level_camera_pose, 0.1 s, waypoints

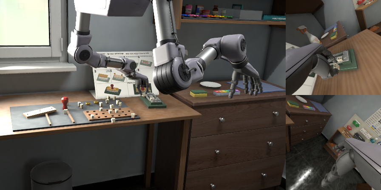R 400 341 1218, 0 100 0, 78 0 62, 96, tips 15 -12 123, 26 105 124, 5 106 125, -16 106 122, -40 102 103. L 32 531 1806, 18 98 7, -77 18 -61, 5, tips 15 -32 124, 22 -60 125, 5 -45 63, -12 -43 56, -28 -40 51. Base. Camera 1413, 2 29 96, 100 -6 0
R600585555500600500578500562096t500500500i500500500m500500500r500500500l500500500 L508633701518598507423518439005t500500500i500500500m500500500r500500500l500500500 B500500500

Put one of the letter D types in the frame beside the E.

L518633711521598506418521447000t502491497i499511496
